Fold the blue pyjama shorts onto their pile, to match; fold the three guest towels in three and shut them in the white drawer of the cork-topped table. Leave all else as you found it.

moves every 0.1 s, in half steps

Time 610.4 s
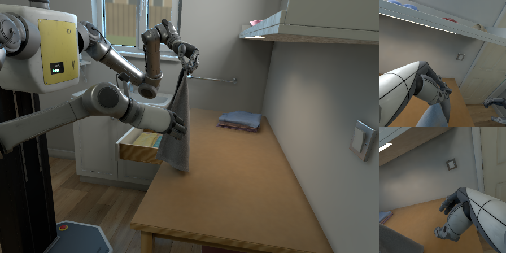C519 R492571435526557578595500468043t514522634i525580636m506581635r488581631e379566361 L502534504500567426400500501000t517457634i526446636m503449635r488449631e453572590

Lt504466483
Lt504466483
Lt504466483
Lt504466483
Lt504466483
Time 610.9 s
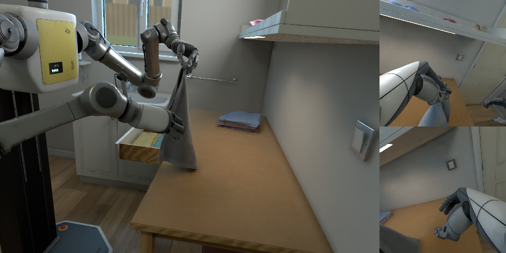C519 R492571435526557578595500468043t514522634i525580636m506581635r488581631e379566361 L502534504500567426400500501000t517457634i526446636m503449635r488449631e452572590

Lt504466483
Lt504466483
Lt504466483
Lt504466483
Lt504466483
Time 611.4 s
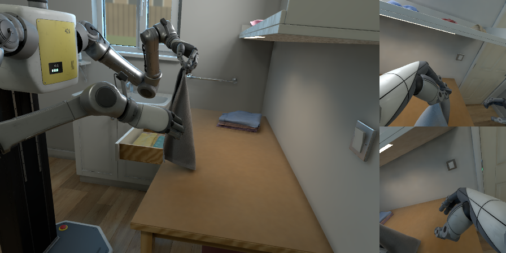C519 R492571435526557578595500468043t514522634i525580636m506581635r488581631e379566361 L502533504500567426400500501000t517457634i526446636m503449635r488449631e453572590

Lt504466483
Lt504466483
Lt504466483
Lt504466483
Lt504466483
